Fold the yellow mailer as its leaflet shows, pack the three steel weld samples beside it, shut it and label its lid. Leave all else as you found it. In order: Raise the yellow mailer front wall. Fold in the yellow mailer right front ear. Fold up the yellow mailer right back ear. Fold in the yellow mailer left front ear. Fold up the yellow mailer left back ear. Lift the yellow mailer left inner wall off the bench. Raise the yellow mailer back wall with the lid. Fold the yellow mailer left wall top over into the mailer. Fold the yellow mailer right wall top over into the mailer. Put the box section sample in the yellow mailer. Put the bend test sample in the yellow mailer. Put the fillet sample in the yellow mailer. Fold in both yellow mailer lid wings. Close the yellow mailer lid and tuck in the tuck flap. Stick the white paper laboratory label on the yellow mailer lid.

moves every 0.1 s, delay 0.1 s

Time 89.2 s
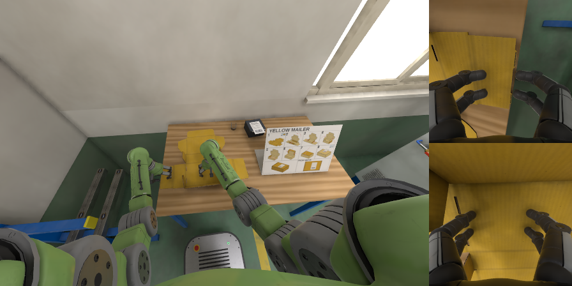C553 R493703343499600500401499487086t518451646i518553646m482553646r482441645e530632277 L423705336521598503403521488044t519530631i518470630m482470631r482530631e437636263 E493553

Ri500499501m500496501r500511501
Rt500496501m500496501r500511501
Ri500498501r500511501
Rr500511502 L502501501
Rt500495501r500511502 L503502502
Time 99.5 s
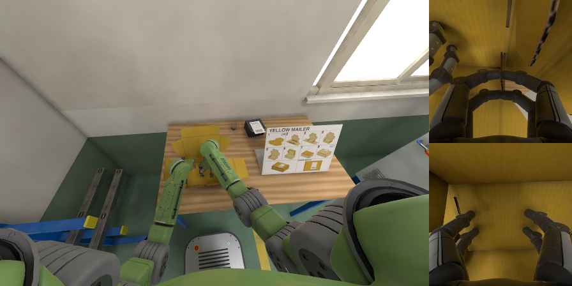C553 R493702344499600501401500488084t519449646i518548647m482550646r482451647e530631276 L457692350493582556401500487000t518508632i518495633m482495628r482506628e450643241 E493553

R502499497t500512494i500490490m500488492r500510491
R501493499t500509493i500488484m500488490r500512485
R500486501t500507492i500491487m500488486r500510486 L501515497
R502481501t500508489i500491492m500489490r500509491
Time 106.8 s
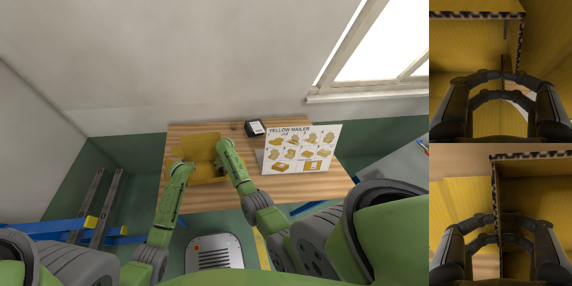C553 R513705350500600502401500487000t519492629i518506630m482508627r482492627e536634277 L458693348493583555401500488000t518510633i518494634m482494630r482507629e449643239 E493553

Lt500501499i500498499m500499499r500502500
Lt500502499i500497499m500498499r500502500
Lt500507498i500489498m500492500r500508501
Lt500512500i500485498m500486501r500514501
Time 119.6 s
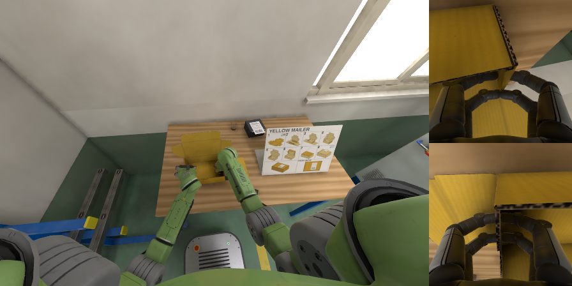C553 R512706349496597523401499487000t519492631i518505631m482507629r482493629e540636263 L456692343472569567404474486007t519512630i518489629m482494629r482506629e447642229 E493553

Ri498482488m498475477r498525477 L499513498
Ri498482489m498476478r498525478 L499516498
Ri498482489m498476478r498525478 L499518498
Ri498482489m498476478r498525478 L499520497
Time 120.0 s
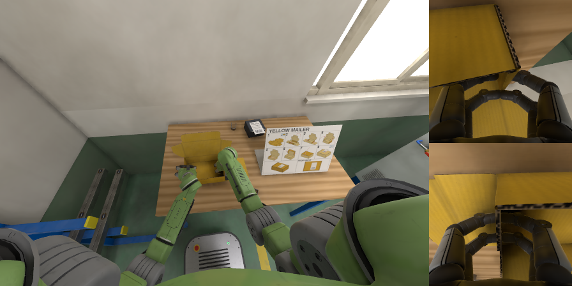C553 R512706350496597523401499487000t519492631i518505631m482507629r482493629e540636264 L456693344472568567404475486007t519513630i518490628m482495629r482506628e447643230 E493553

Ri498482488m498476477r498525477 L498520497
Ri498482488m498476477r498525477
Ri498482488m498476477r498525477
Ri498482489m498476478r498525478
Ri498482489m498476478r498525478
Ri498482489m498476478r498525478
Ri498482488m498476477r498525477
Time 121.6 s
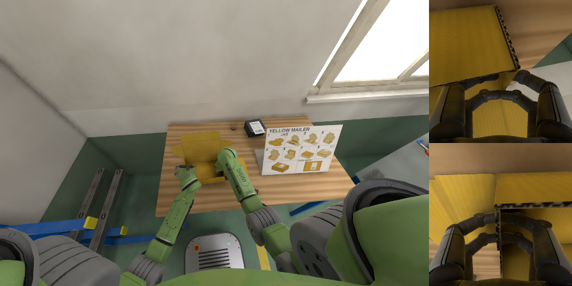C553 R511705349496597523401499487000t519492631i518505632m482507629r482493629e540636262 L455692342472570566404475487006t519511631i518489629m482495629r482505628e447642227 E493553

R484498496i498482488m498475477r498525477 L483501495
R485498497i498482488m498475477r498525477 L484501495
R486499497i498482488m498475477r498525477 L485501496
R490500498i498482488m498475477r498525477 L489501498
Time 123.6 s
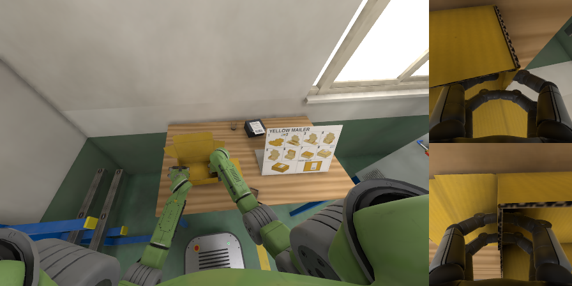C553 R503705347497597523401500487000t519492631i518505632m482507629r482493629e538636263 L447692341472569567404475487006t519512631i518489629m482495629r482505628e447642225 E493553

Ri497482488m498475477r498525477
Rt500508495i498488493m498482487r498518487 L500500498t499489493i500516490m500514491r500486491
Rt500502499i500497499m500495498r500505498 L501495495t500497498i500505498m500504498r500496498
Rt500499500i500501500m500501500r500499500 L502490492t500501500i500499500m500499500r500501500
Rt500498500 L502487491t500502500
Rt500498499i500502499m500502499r500498499 L503489493499500500500i500498500m500499500r500502500
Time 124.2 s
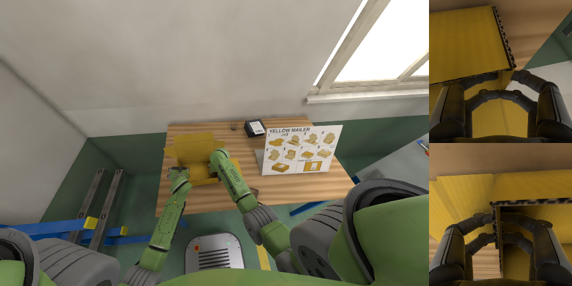C553 R503705347496597523401499487001t519490631i518507632m482509629r482491630e538636263 L447689339472569566404474487009t519513631i518488630m482493629r482507629e446641222 E493553

Rt500498500i500502500m500502500r500498500 L502496496494499498500t500503500i500498500m500498500r500502500
R500495499t500494499i500510499m500507500r500493500 L502501500490498497500t500507500i500493500m500491500r500509500
R500483499t499488501i500515499m500512501r500487501 L501504502488497496500t500511501i500488501m500485501r500515501
R501470499t499485500i500518499m500517501r500483501 L501504502487497496500t500514500i500483501m500481501r500519501
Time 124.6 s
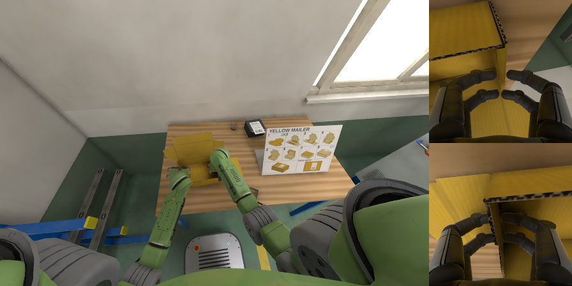C553 R503702347496597523401499487015t519483631i518514631m482515629r482485630e538635263 L448690338473578557404476487022t519520632i518482630m482486630r482514629e447641227 E493553

R502459500t499487500i500516500m500516501r500485501 L501504501487498495500t499515503i500481507m500480505r500520505
R508458500499500500500i500510500m500510501 L501505500487498495500t499514508i500481514m500480511r500517510
R519462502497500501500 L501505500487497496500t500516514i500486513m500484514r500516514
R531473504494499504500 L501504502487497496500i500487509m500489510r500511510
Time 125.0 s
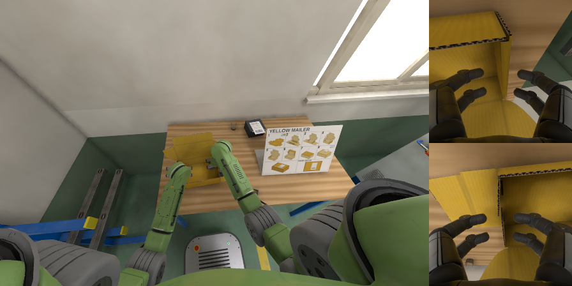C553 R507686348496597522401498487043t518470631i518529631m482529631r482471631e539631263 L448692338477588541403480488064t518539640i518459643m482461641r482537640e449640237 E493553

R540491505489499507500 L501505502487498496500i500494504m500492506r500510507
R543507505485498509500 L501505502487498496500
R544515506484498509500 L501505501487497495500r500503502
R543522505487498508500 L501505501487497495500t499502500
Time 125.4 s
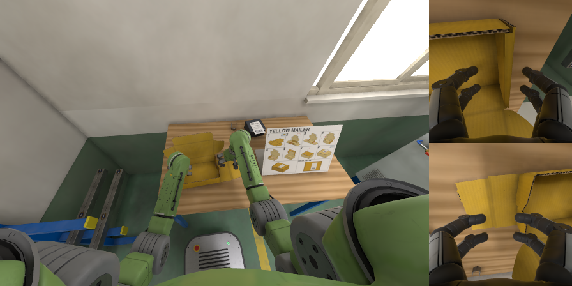C553 R524687349483599504402484486044t518470631i518530631m482529631r482470631e543628270 L449695338482596523402484488077t519545647i518453646m482453646r482547646e450637248 E493553

R538532504493499504500 L501505501488498496500
R531535502 L500505501488498496500
R517522501 L500505501488497495500
L500504500489497496500
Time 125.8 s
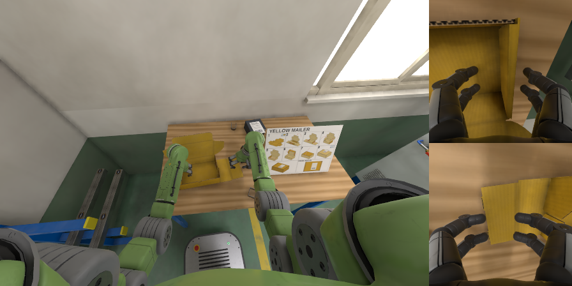C553 R536699350479598497403479486044t518470631i518530631m482529631r482470631e547630275 L449697338487599505402488487078t518547647i518453646m482453646r482547647e450634258 E493553

L500503499493499498500
R499499498500500500500 L499503499
L499504499
L500506499
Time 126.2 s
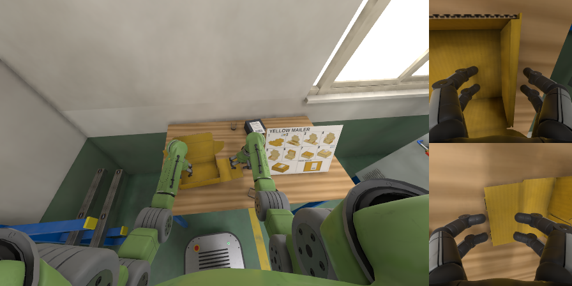C553 R536699350479598497403479486044t518470631i518530631m482529631r482470631e547630275 L449699338489599498402489486078t518547647i518453646m482453646r482547647e451633262 E493553

L500507499
L500508499
L500509499
L500509499
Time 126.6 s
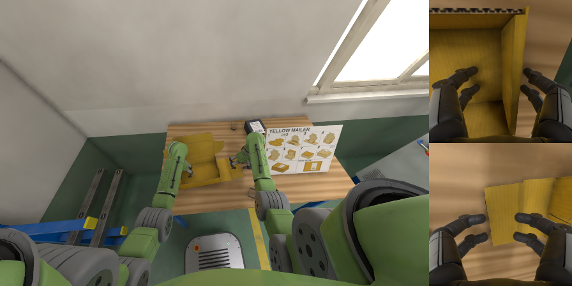C553 R536699351479598497403479486044t518470631i518530631m482529631r482470631e547630276 L449702339490599499401489487077t518547647i518454646m482454646r482547647e450633263 E493553

R500500499 L499513498
L498515498i500498501m500498501
L498515498m500497501
Li500497502
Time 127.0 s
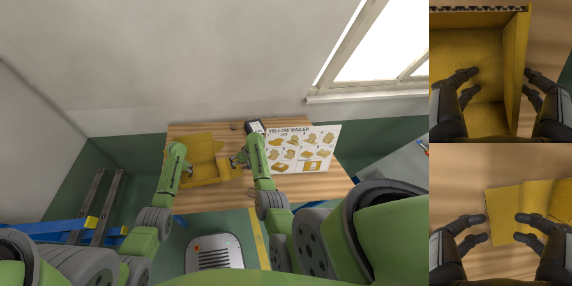C553 R536699352479598497403479486044t518470631i518530631m482529631r482470631e547630278 L449703341492600500401492487076t518547647i518455645m482455645r482547647e450634265 E493553

Lm500496502
Li500496503m500495502
hold
Li500495503m500494502
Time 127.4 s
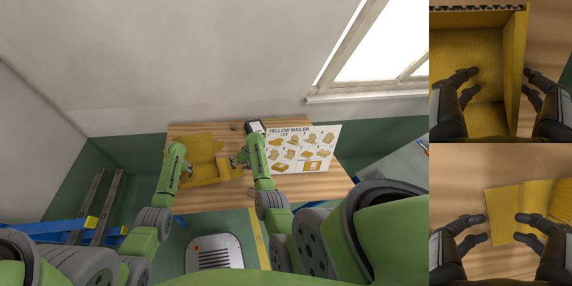C553 R536699352479598497403479486044t518470631i518530631m482529631r482470631e547630277 L449702341493600500401493488077t518547647i518455646m482455646r482547647e450634265 E493553

hold
Lm500493502
Li500494502
Lm500492501
hold
Li500494502
R499501503 Li500493502m500491501
R499502504
R499502504
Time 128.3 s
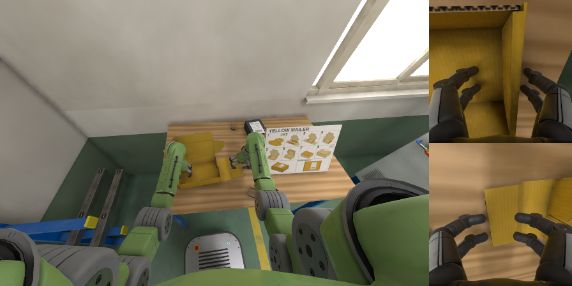C553 R536699352479598497403479486044t518470631i518530631m482529631r482470631e547630278 L449702341493600500401493488077t518547647i518454647m482455647r482547647e450634265 E493553

Li500493501m500491500
hold
Li500493501m500490500
R500504503 Li500493501
R499515507500497499500
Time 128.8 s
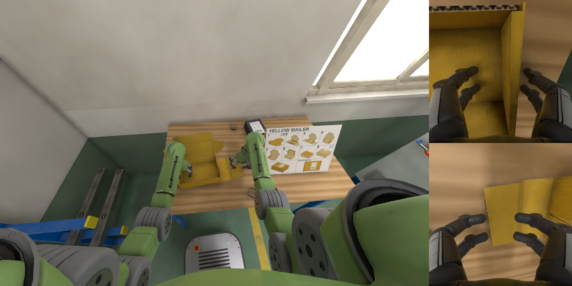C553 R536699352479598497403479486044t518470631i518530631m482529631r482470631e547630278 L449702341493600500401493488078t518547647i518453647m482454647r482547647e450634265 E493553

R498523509500495499500 Li500493501m500490500
R498520507
R499513504
R500507502 Lm500490500
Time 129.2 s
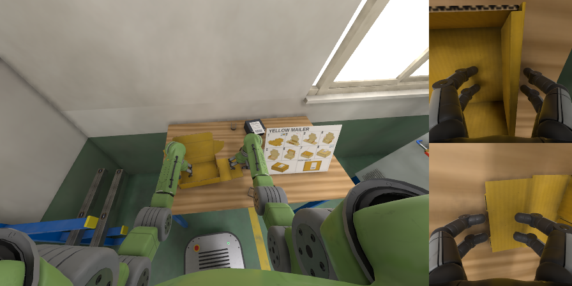C553 R536706354480598496404480482044t518470631i518530631m482529631r482470631e547631282 L449702340493600500401493488078t518547647i518453646m482454646r482547647e450634265 E493553

R499504500
R494503499
R491503499t500499501r500499501 Lm500490500
R490503499
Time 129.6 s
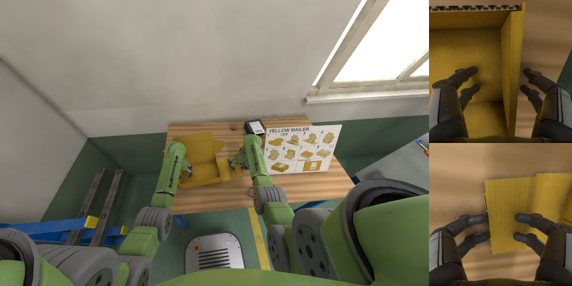C553 R534707355481598497404480482043t518471630i518530631m482529631r482471630e546631282 L449702341493600500401493487078t518547647i518453646m482454646r482547647e450634265 E493553

R491503499t501499501 Lm500489500
R492503499t501499501r500499500
R494502499t500503500i500496499m500496499r500505499 Li500492502
R494499499t500506499i500493498m500494498r500509497
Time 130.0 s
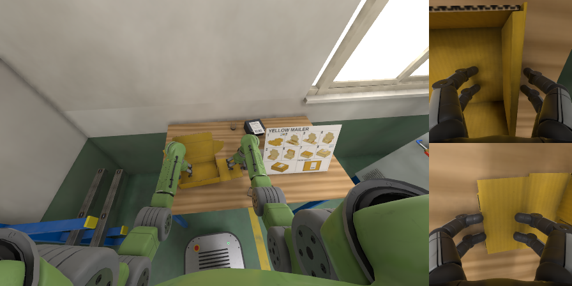C553 R532706354481598497404481482049t519465631i518530631m482529631r482466631e545631281 L449702341493600500401493487078t518547647i518454646m482454646r482547647e449634265 E493553

R494496499i500494498 Lm500488500
R493493499
R491491499 Li500491502
R490489499r500509498 Li500490502m500488500
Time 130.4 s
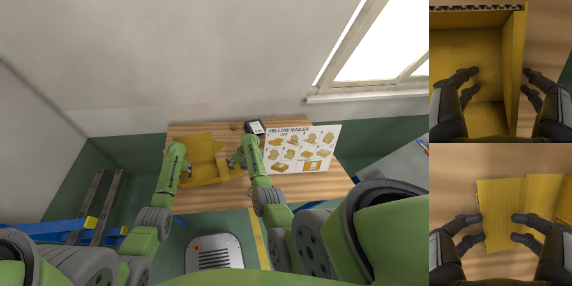C553 R531704354481598497404480482043t519465632i518524629m482524629r482466631e545630280 L448702340493600499401493488077t518547647i518455646m482454646r482547647e449633265 E493553

R488487499t500506498i500501500m500501500r500508498 Lm500488500
R487487498t500505499i500502501m500502501r500507499 Li500489501m500488500
R486488498 Li500488501
R485489498i500502501m500502501
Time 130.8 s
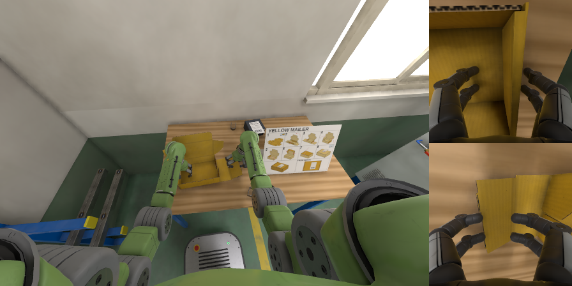C553 R529697354481598497404481482043t519466631i518525629m482525629r482466631e544629279 L449702341493600499401493487077t518547647i518454647m482451646r482547647e449633265 E493553

R484490498t500504499r500505499 Lm500491500
R483492498
R488493499 Li500489501m500492500
R501490501 Li500489501
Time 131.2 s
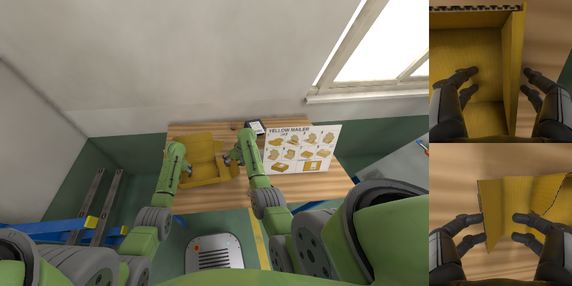C553 R525692353481598497404481482043t519467630i518526630m482526630r482468630e543628279 L449702341493600500401493487078t518547647i518453646m482450646r482547647e449634265 E493553

R517491504499500502500 Li500489501m500494501
R530504507499500503500t500503500i500498500m500498500r501504501
R533520508499500504500t500501501i500503501m500503501r500500501 Lm500496501
R524535506498500506500i500504501m500504501
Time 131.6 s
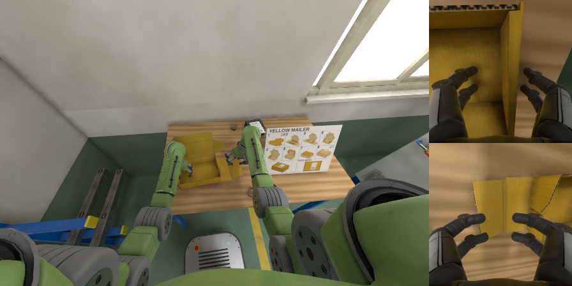C553 R533691354478597496404478482039t519471630i518526630m482526630r482472630e548627281 L449702341494600500401494488079t518547647i518452646m482449647r482547647e450634265 E493553

R509538503498500507500t500499500r500498500 Lm500497501
R495529500499500507500 Lm500497501
R483516499500500505500 Lm500498501
R472507499500500503500
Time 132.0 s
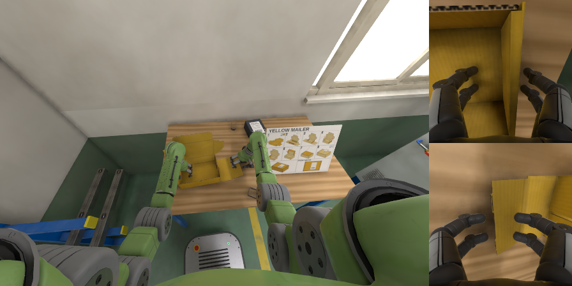C553 R535704354468595494407468483044t519470631i518530631m482530631r482470631e549630283 L449702340493600500401493488078t518547647i518453647m482451647r482547647e449634264 E493553

R466503500
R467502501 Lm500498501
R471499502 Lm500499501
R478491501
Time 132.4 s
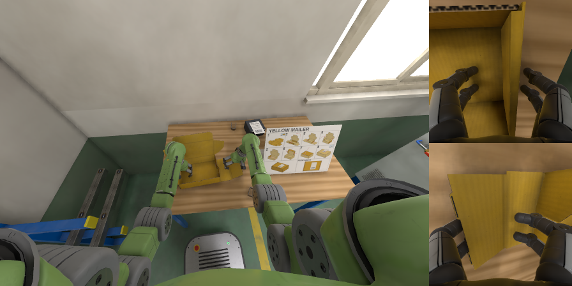C553 R522705354467594494407466482044t519470631i518530631m482530631r482470631e545630283 L449702341494600500401494488078t518547647i518453647m482451647r482547647e450634265 E493553

R482482499 Lm500500501
R481476498t500504499
R478473497t500505499r500505499e494497495 Li500486501
R472476496499500499500 Li500486500m500499500
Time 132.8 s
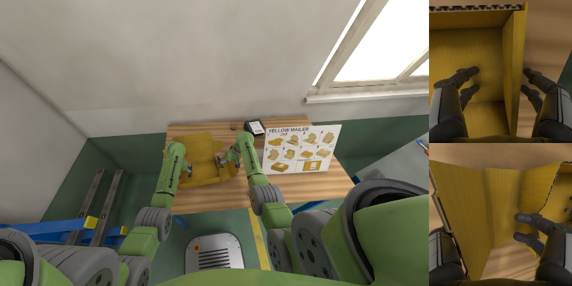C553 R515696353467594494407466482046t519468631i518530631m482530631r482468631e542628281 L449702341493600500401493488077t518547647i518455647m482452647r482547647e449634265 E493553

R468481495500500498500t499504500r500505500
R465487495500500497500 Li500486500
R468492496500500497500 Lm500501501
R480494498
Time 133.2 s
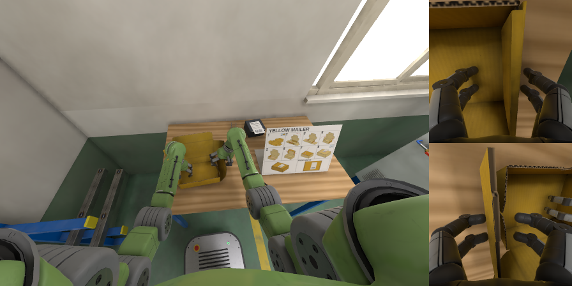C553 R502688351471595495406470482042t518471630i518530631m482530631r482472630e538627280 L449702341493600500401493488078t518547647i518453646m482451646r482547647e450633265 E493553

R493491500500500499500 Li500486501m500502501
R502482502500500498500r500500499 Lm500503501
R508471502500499497500t500500499r500498500
R516461499 Lm500504501
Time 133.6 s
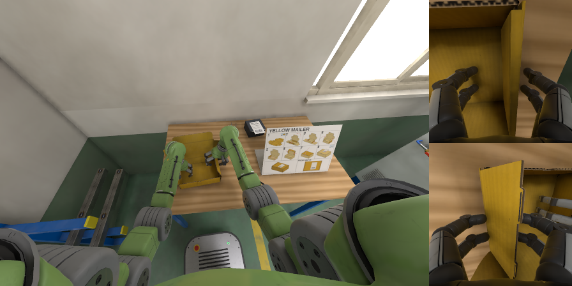C553 R500682350473596495405473482042t518472631i518530631m482530631r482472630e537624279 L449702340494600500401494488078t518547647i518453646m482451646r482547647e450633265 E493553

R525462498500500500500
R538478503501501502500t501499500r500499500
R548496509501501504500 Lm500505502
R555505512501501505500
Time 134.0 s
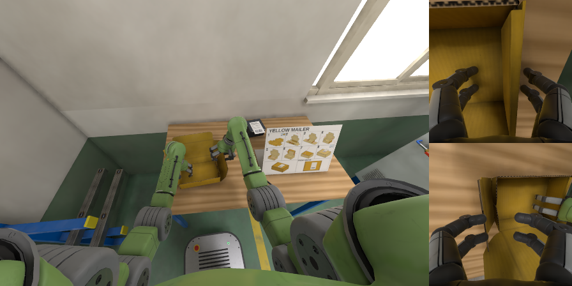C553 R512670350472596497406472482043t518471630i518530631m482530631r482471631e543621277 L449702341494600500401494488078t518547647i518453646m482451646r482547647e450633265 E493553

R556510513501501505500 Li500485500m500506501
R553519512500500504500 Li500485500
R544524509499500503500
R525516506500500502500 Li500484500m500506501
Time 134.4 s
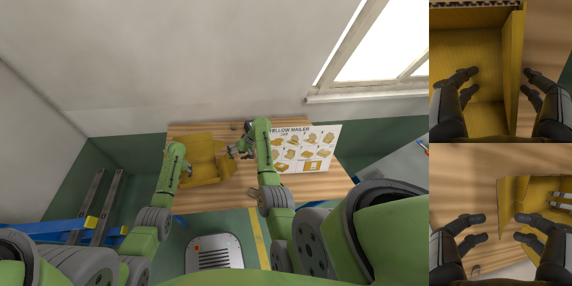C553 R534675354465594498408465482043t519470630i518530631m482530631r482470631e550623280 L449702341494600500401494488077t518547647i518454647m482452647r482547647e449634265 E493553

hold
R499501502 Li500483500m500506501
R498501501
hold
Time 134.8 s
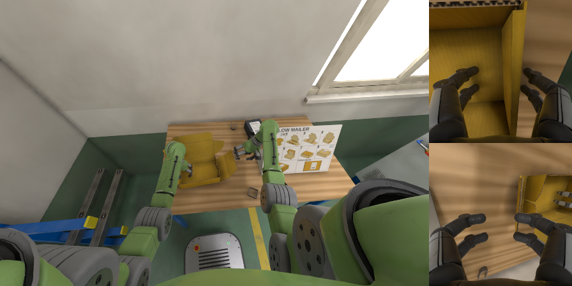C553 R538678355464593499408464482043t519470630i518530631m482530631r482470631e551623280 L449702341493600500401494488077t518547647i518454647m482452647r482547647e450633265 E493553

Li500483500m500507501
Li500482500
hold
Lm500508501
hold
R503507502 Li500481500
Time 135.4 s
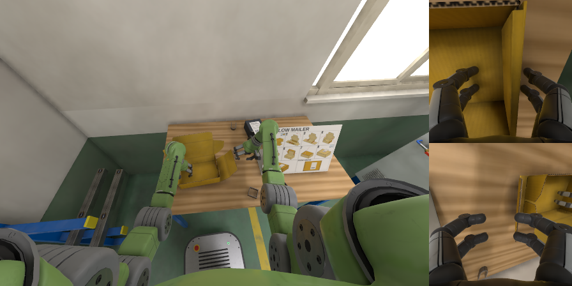C553 R538678355464593499408464482043t519470630i518530631m482530631r482470631e551623280 L449702341493600500401494488077t518547647i518454647m482452647r482547647e450633265 E493553

R514523504499500499500 Li500481499
R520540505 Lm500509501
R511550503500500497500 Li500481499
R496550500501500496500 Li500480499
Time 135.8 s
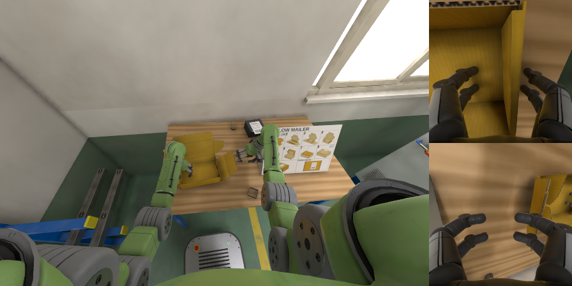C553 R544692356465594497408465482043t519470630i518530631m482530631r482470631e552627282 L449702341493600500401493488077t518547647i518454646m482452647r482547647e449633265 E493553

R480539497
R471524495 Lm500509501
R469511495
R473501495501501500500
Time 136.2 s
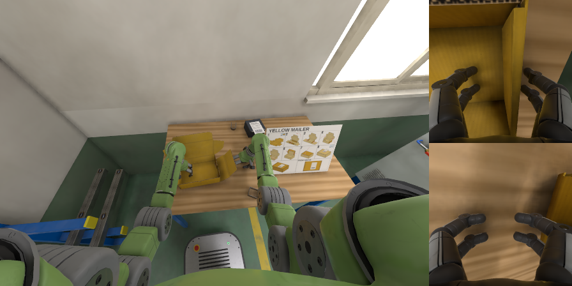C553 R535703354468595498407468482043t519470630i518530631m482530631r482470631e550631281 L449702341493600500401494488080t518547647i518452646m482454647r482547647e450633264 E493553

R476491496500501502500
R476487497499500503500 Li500484500
R471489496499500504500 Li500485500m500506501
R468490495499500504500 Li500487500
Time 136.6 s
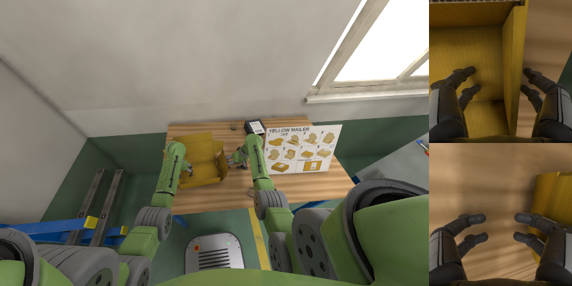C553 R525699352465594498408466483043t519470630i518530631m482530631r482470631e547631278 L449702341494600500401494487082t518547647i518449646m482455647r482547647e450633265 E493553

R471485495e493500494 Lm500504500
R473480496e493499495 Li500489500
R470482495500500499500i500502500e492499495 Lm500503500
R466488495500500498500 Li500490501
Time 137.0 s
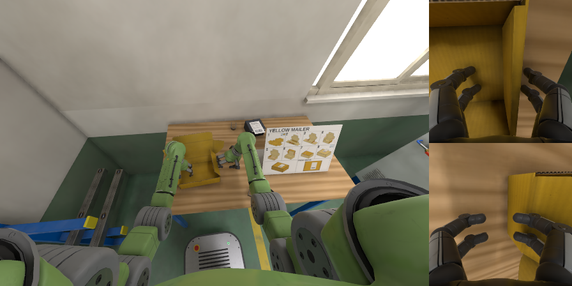C553 R513692350463593498409463483040t519470630i518526630m482530631r482470631e544631275 L449702341494600500401494487083t518547647i518449646m482456647r482547647e450633265 E493553

R462499493500500497500i500505501 Li500491501m500502501
R465507493501500495500t500504500i500500503m500498501r500504500 Li500491501m500501501
R478513496503500492500t500505500i500498503m500496501r500505500 Li500492501m500500501
R492513500505501489500t500505500r500505500 Lm500499500
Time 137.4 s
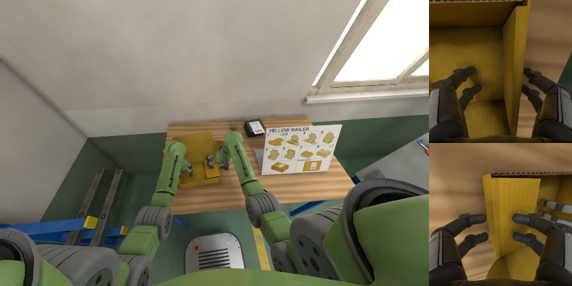C553 R499692348470595500406470482035t519473630i518524629m482526630r482473631e539630274 L449702341494600500401494487082t518547647i518449646m482456647r482547647e450633265 E493553

R501513501505501488500t500499500i500497502m500495500r500505500 Li500494502
R502514501504501489500i500502501m500495500r500499500 Lm500499501
R503515501502500489500r500499500 Li500496502
R503515501502500490500i500503501m500495500 Li500497502m500498501
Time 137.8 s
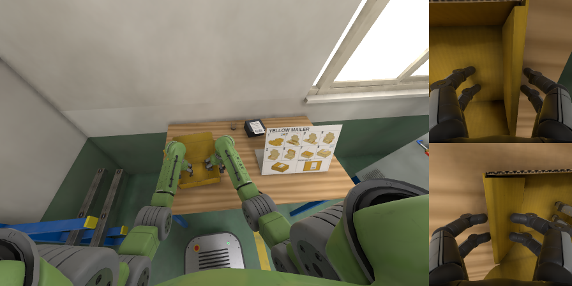C553 R500696348485599506403487482036t519472630i518524630m482521630r482474631e536631273 L449702341494600500401494487083t518547647i518449646m482455647r482547647e450633265 E493553

R504514501502500491500t500505499i500494498m500495498r500507498
R504513501502500492500 Li500498502m500497500
R505512502501500494500t500505499i500493498 Li500499502
R505511502500500495500t500503500m500496500r500504499 Li500500502m500496500
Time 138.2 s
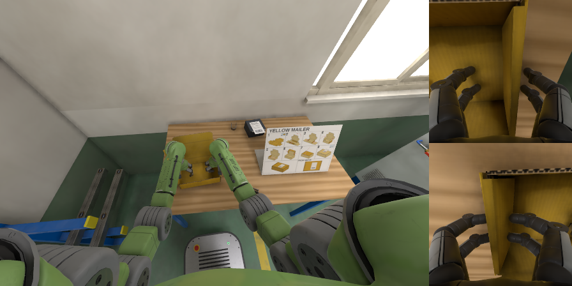C553 R502701348496600508402498481026t519477629i518519628m482518628r482480629e535632273 L450702341494600500401494487083t518547647i518448646m482455647r482547647e450633265 E493553

R504509502t500503500i500497500m500495500r500504500 Li500501502
R504509501t500503499i500496499m500494499r500504499 Li500502502
R505510501i500495499m500493498r500504499 Li500503502m500496500
R505510500t500502499i500494499m500492498r500504498 Li500505502m500496500
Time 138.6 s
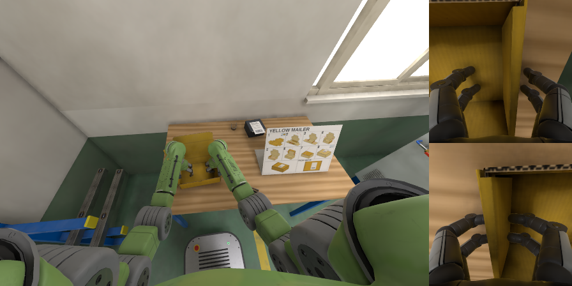C553 R502703349498600509402500481023t519480629i518519628m482518628r482482628e535632274 L450702341494600500401494486083t518547647i518448646m482454647r482547647e450633266 E493553

Ri500493498r500505498 Li500506502m500495500
Rt500502499i500492498m500490497r500506498 Li500507502
Rt500503499i500491498r500507498 Li500507502
Rm500489497 Li500508502
Rt500503499i500490497m500488496r500508497 Li500509502m500494500
Rt500504499i500489497r500509497 Li500510502
Rt500504498i500488496m500487495r500510496
Rt500505498m500486495 Li500511502m500493500
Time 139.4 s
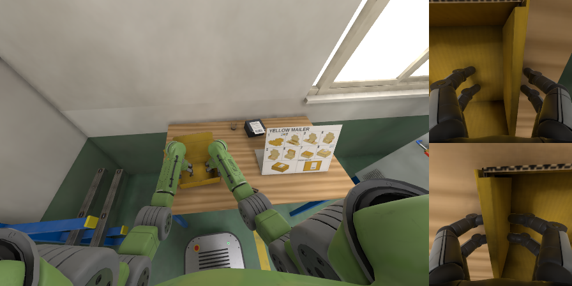C553 R502703349498600509402499482021t519482628i518519628m482518628r482482628e534632274 L450702341494600500401494486082t518547647i518449646m482454646r482547647e450633265 E493553

Ri500487495m500485494r500511495 Li500512502
Ri500486495m500484494r500512495
Rt500506497i500485494m500484493r500513494 Li500513503
Rm500483493
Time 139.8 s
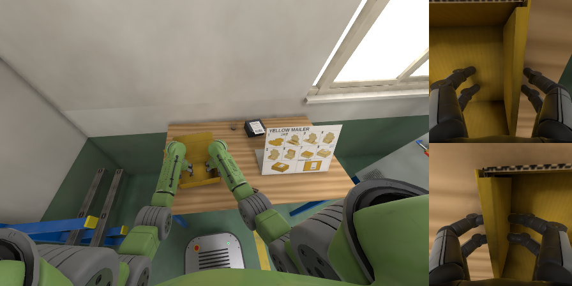C553 R502703349498600509402499482021t519482628i518519628m482518628r482483628e534632274 L450702341494600500401494486082t518547647i518449646m482453646r482547647e450633265 E493553

Ri500484493m500483492r500514493 Li500514503
Rt500506497m500483493 Li500514502
Rt500506497i500488495r500513494 Li500514502
Rt500507498i500488496m500486495r500515494 Li500514502m500498501
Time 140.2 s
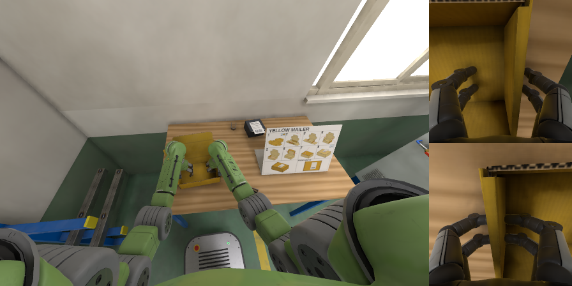C553 R503704349499600508402500482007t519487626i518509624m482510625r482487625e534633274 L450702341494600500401494486080t518547647i518451646m482450646r482547647e450633265 E493553

Rt500508498i500488497m500485495r500516495 Lm500498501
Rt499508497i500487495m500484494r500516494 Li500514502m500498501
Rt499509496m500483492r500517492 Lm500499501
R499501502500500500500t500509495i500486492m500483490r500518490
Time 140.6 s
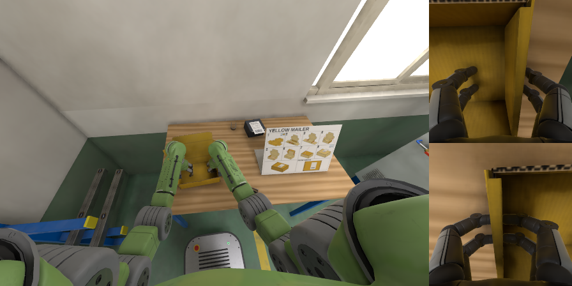C553 R503703349499600509402500481005t518488627i518509627m482509627r482488627e534633274 L450702341494600500401494486079t518547647i518452647m482451647r482547647e450633265 E493553

Rt500510494i500485491m500482489r500519489 Li500514501
Ri500485490m500482488 Li500514501m500499500
Rr500519488 Li500514501m500500501
R499501501 Li500514501m500500501
Lm500501500
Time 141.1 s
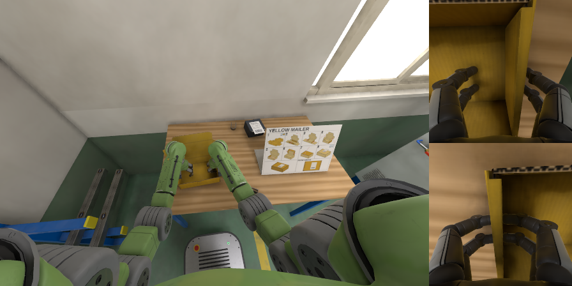C553 R502703348499600509402500481005t518488628i518509627m482509628r482488628e534633273 L450702341494600500401494486079t518547647i518453646m482452647r482547647e449633265 E493553

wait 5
Lm500501501
hold
Rt500506496i500490494m500488493r500512493 Lm500502501
Rt500501499i500498499m500497499r500503499
Rt500499500i500501500m500501500r500499500
Rt500498500i500502500 Li500514502
Rt500498500i500502500m500502500r500498500
